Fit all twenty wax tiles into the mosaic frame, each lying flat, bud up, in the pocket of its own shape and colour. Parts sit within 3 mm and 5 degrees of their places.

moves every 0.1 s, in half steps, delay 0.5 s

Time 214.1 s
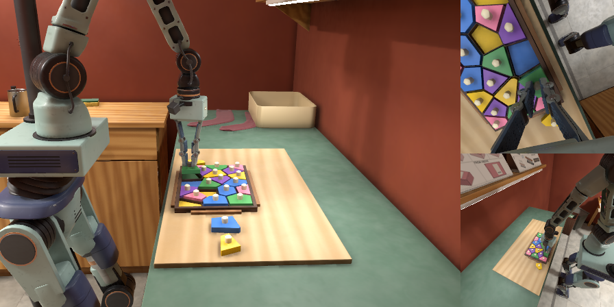C519 R471598521500600499401500515014e427453512

R500510500500500500510
R499504502500500500509
hold
R500500500
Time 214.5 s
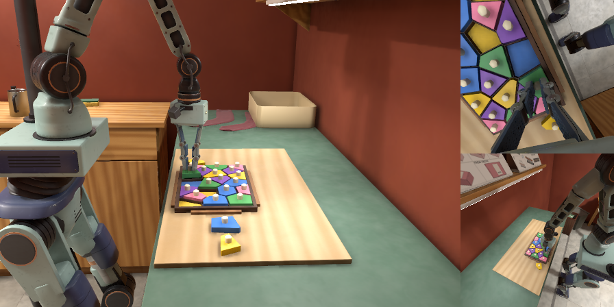C519 R472603521500600500401500514014e432455514

hold
hold
hold
R500482500
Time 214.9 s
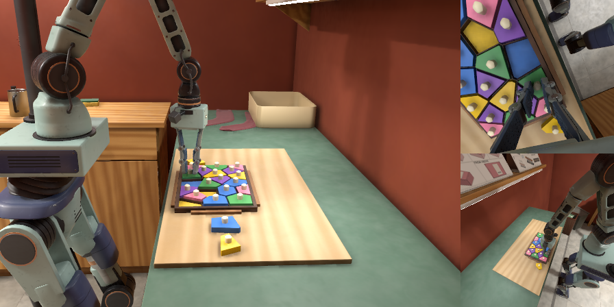C519 R472604521500600500401500514023e433455514

R500466506
R501456535e464484495
R502458569498500499511e467490508
R503474590e482502528
R504492600e497512543
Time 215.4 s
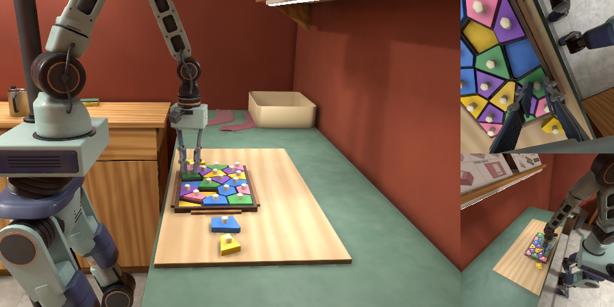C519 R472601521500600500401500514023e432455514

R503508590e509518546
R501516575502498501500e512520542
R502520548
R502520525502500501500
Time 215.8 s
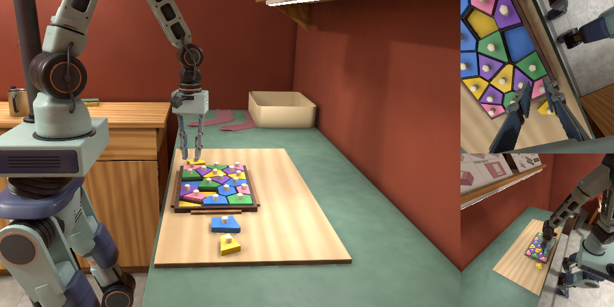C519 R472594537500600499401501514034e425453515

R499512510
hold
hold
hold
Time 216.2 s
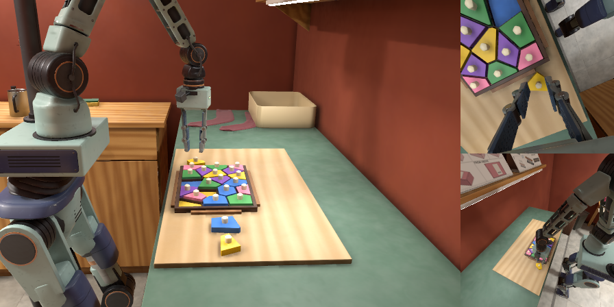C519 R473597550500600499401500513034e427457525

R502516499
R502530499
R502532501
R502522501501500498475
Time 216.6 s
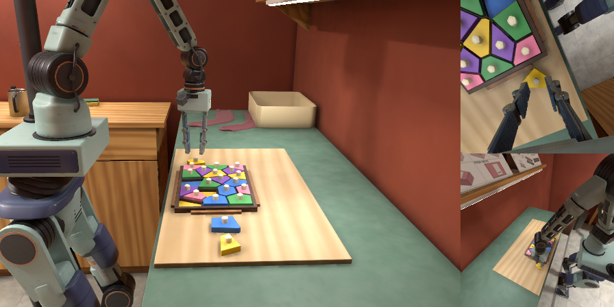C519 R473599551500600500401500514034e428458526

R500512500
R498506499
hold
hold
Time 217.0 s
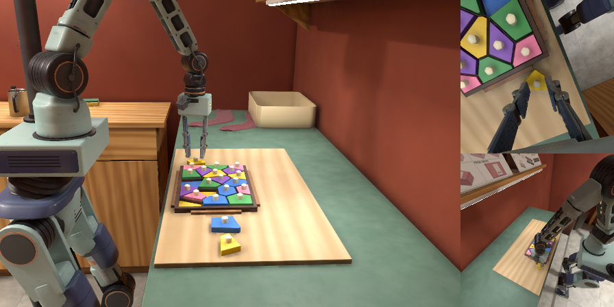C519 R473604551500600499401500514034e431460528

R500484500
R501464498500496500500
R504446485500472500500
R509438465500442500500
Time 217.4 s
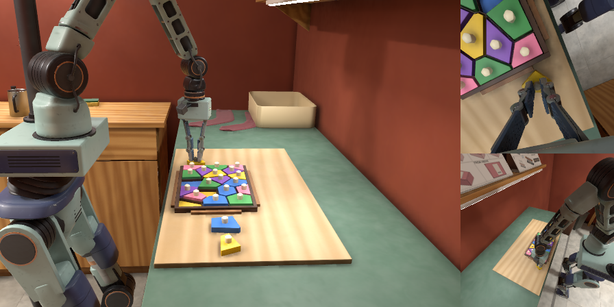C519 R473605551501600500401501514013e432461529

R514448446499422502500
R516466432499412502500
R518482426500408500500
R517492422500406500500
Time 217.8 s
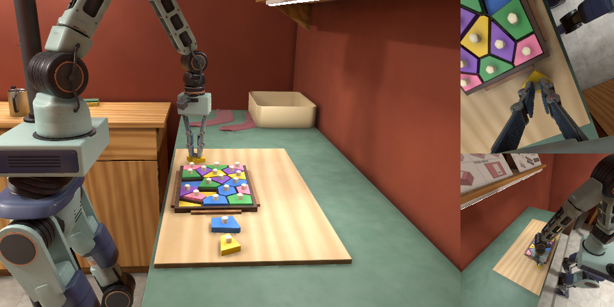C519 R474598550501600500400501505013e428457525

R519498420498404499500
R519500422498406499500
R519498422498406499500
R519500420498406499500
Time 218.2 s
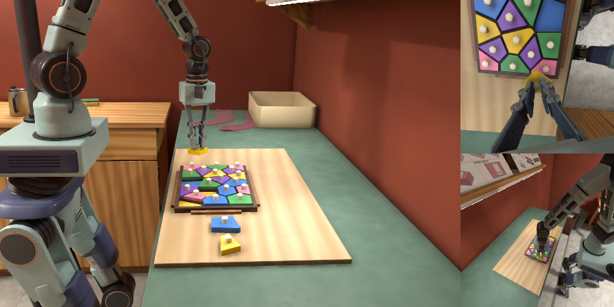C519 R477590536500600501417500445013e427452511

R519500420498406499500
R519502420500404500500
R517508422500406500500
R516516426498408499500
